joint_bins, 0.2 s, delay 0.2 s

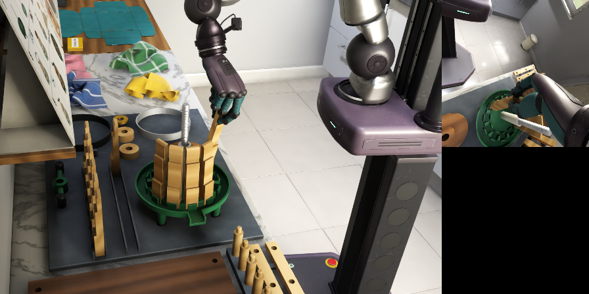R joints 4 24 18 98 21 68 -130, 448 145 222, 20 -5 -98, -64 75 -17, 3, tips 16 36 124, 25 54 125, 9 54 125, -10 40 60, -20 38 54. Torso joints 752. Base. Camera 630 1134 791, -16 -83 -54, -99 14 7

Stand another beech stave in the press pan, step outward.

123 130 133 125 121 132 119 0 128 128 128 128 128 128 128 128 128 128 128 128 128 128 128 128 128 128 128
